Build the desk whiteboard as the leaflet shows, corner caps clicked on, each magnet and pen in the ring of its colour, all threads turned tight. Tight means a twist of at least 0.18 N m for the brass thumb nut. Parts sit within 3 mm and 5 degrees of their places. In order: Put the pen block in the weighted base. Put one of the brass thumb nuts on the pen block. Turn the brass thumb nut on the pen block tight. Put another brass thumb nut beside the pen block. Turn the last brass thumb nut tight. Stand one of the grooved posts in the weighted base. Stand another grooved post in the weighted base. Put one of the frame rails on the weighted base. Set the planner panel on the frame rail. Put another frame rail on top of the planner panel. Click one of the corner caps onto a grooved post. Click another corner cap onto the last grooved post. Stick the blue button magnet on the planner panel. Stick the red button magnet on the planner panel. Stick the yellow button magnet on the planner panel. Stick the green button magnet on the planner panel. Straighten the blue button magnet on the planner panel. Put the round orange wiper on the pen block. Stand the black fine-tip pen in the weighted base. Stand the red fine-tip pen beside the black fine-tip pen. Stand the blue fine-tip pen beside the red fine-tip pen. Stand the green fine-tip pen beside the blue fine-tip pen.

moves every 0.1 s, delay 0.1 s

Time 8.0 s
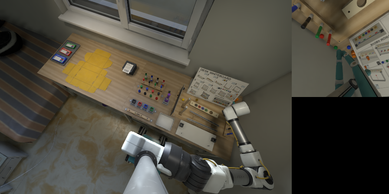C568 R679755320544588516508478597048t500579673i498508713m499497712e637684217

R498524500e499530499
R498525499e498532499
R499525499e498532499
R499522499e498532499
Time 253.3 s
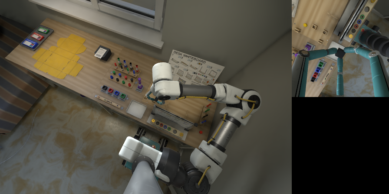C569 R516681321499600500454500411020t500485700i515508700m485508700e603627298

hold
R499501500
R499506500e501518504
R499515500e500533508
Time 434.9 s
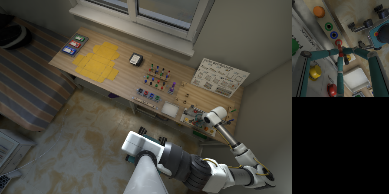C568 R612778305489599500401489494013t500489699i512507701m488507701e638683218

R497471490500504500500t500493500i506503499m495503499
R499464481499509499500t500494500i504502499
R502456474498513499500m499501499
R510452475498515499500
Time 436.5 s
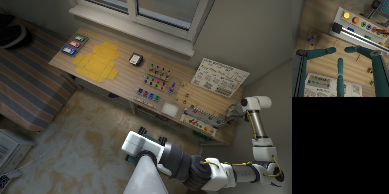C568 R665751314493600500420494560026t500481699i517509700m483510699e642673224

R560541492498545495500
R553545488499544495500
R545546486499540495500
R531542488500530496500
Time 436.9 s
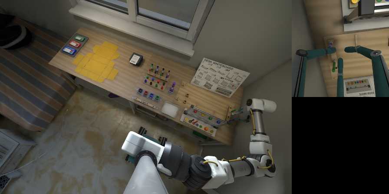C568 R686765311497600500460499592026t500481699i517509700m483510699e640679232

R518536492500519497500
R507529495500510498500
R501524498
R499517499
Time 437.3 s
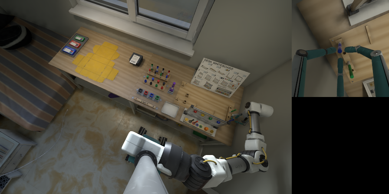C568 R693778309499600500482500598026t500481699i517509700m483510699e637685236

R498510500
R499504499
R498502499
hold
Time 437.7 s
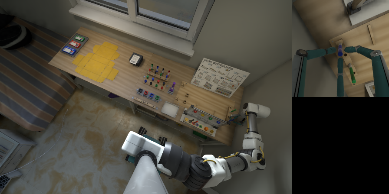C568 R693782309500600500483500598026t500481699i517509700m483510699e636687238

R498499500
hold
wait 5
Rt500503501i496498501m503498501
hold
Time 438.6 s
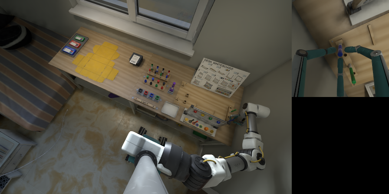C568 R693783309500600500483500598026t500481699i517509700m483510699e636687238

R498498499t500504501i495498500m504498501
Rt500506500i494497499m505497500
Rt500506499i495497499m506497499
Rt500505499m505497499
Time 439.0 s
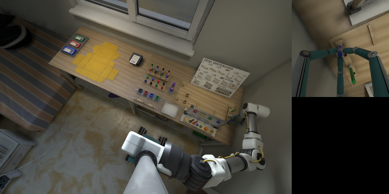C568 R693783309500600500482500598013t500487700i510506700m489507700e636687238

Rt500504499i497498500m505497499
Rt500507499i495496499m507496499
Ri494495498m507496498
Rt500507498i493495497m508495497
Rt500508497i492494497
Rm507494497
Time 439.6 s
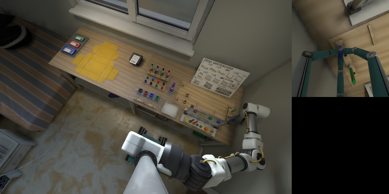C568 R693783309500600500483500598009t500490700i510505700m491506701e636687238

hold
R498496499
R498488499
R498478499
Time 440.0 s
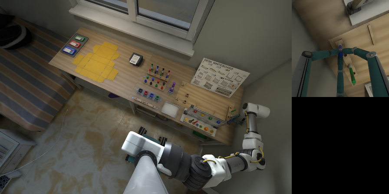C568 R693782309500600500482500598008t500491700i509505700m490506701e636687238

R497468500500502500500
R495461500500505500500
R489451503500508500500e507481490
R481441506500510500500
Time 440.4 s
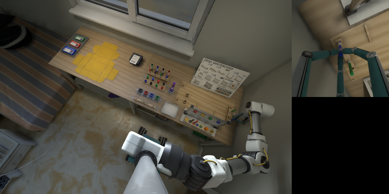C568 R692772309500600500486500599008t500491700i509505700m490506701e638684235

R471434509500510500500
R462432510500510500500
R456432509500509500500
R453433505500509501500
